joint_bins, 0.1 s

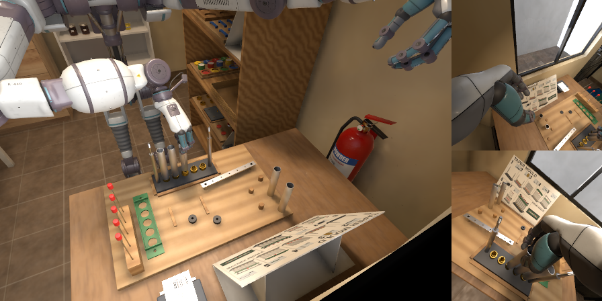R joints 85 21 -98 121 36 -90 96, 511 123 197, 0 -1 -100, 99 13 0, 15, tips 21 41 152, 34 74 153, 9 77 154. L joints 101 37 -19 27 59 -106 -12, 809 541 596, -26 -47 -85, -96 21 18, 42, tips 22 -27 153, 30 -89 155, 6 -89 154. Torso joints 561. Base. Camera 1145 -17 807, -63 32 -71, 41 91 4

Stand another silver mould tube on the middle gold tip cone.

128 128 128 128 128 128 128 0 128 128 128 128 128 128 128 128 128 128 128 128 127 128 128 128 91 128 128 128 128 128 128 128 128 128 128 128 128 128
